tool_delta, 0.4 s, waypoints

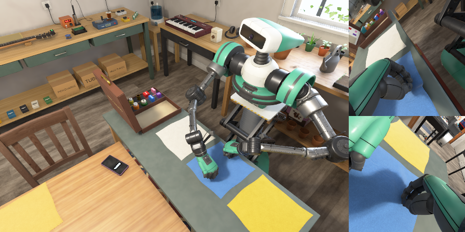R 136 922 561, -1 100 0, 62 1 -78, 0, tips 17 48 123, 23 59 125, 6 49 125, -10 41 57, -22 41 52. L 262 922 666, 0 100 0, 62 0 -78, 0, tips 17 -46 123, 23 -58 124, 5 -49 125, -10 -41 57, -22 -41 52. Base. Camera 1717, -3 68 73, 100 4 0

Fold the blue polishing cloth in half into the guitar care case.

R500497494t498490501i500507500m501510501r499501501l500501500 L500505494500500500502t498510501i500492501m501490501r499499502l500499501 B500500500
